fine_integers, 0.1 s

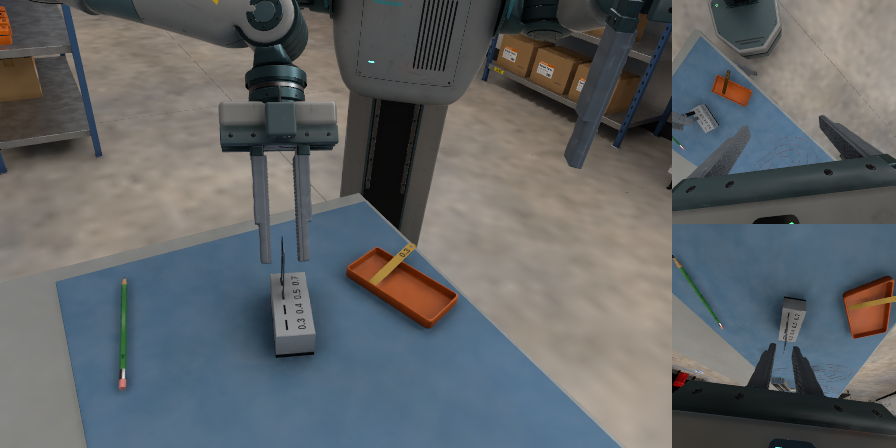R 659 -117 104, 60 20 -77, -31 95 0, 30. L 656 218 270, 0 0 -100, 0 100 0, 128. Camera 1092 -27 468, -81 -7 -59, -14 99 8
65899,-11652,10447,-3792,24315,1418,3000,65624,21835,26999,-1,-31392,-2,12800

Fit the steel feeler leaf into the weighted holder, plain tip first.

64138,-12280,14047,-3789,24347,1426,3000,65628,21850,26981,1,-31404,-1,12800
